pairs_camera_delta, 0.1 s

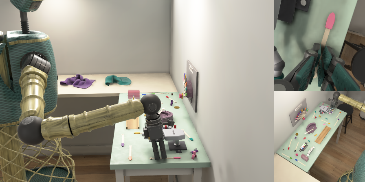R 99 270 1295, 19 94 30, 1 30 -95, 8. Camera 677, -2 -95 -31

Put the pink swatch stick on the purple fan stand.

position x=+0 y=-15 z=-6 rotation rx=+0.0 ry=+0.0 rz=-0.1 grip=-3
